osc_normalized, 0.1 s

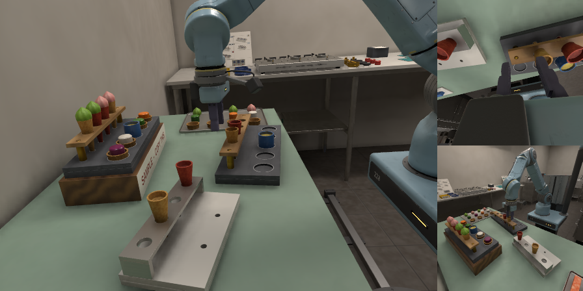R 574 23 991, 0 0 -100, -18 -98 0, 40. Base. Camera 531 637 1186, 6 -93 -37, -100 -3 -8

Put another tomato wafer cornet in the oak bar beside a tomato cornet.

[0.051, 0.135, -0.007, -0.001, 0.004, -0.005, -0.10, 0.000, 0.000, 0.000]
